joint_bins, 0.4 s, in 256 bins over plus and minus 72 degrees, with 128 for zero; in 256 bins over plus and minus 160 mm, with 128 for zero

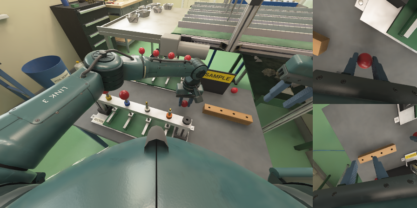R joints 95 87 -71 125 -75 109 -111, 311 -371 232, 0 0 -100, 48 88 1, 40. L joints 88 -15 -102 60 94 -78 70, 445 -147 45, 0 0 -100, 8 100 0, 35. Torso joints 352. Base. Head 0 52. Camera 105 0 473, 62 0 -78, 0 -100 0

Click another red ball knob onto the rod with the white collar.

129 128 129 128 129 129 128 92 146 156 136 175 136 121 145 1 125 128 128 128 128 128
